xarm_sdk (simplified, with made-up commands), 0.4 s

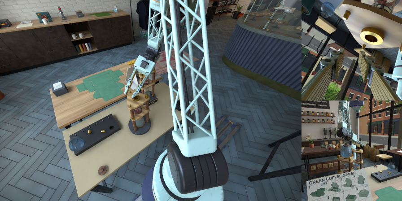R 534 -47 1155, -32 81 -49, -82 -50 -28, 39. Base. Camera 42 162 1661, 53 -40 -75, -60 -80 0
arm.set_servo_cartesian([533.9, -46.7, 1154.9, -149.8, 55.5, -33.0])
arm.set_gripper_position(191)
base.move(0.0, 0.0, 0.0)

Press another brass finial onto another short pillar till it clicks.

arm.set_servo_cartesian([549.0, -11.4, 1143.7, -157.9, 39.9, -30.8])
arm.set_gripper_position(199)
base.move(0.0, -0.1, 0.0)
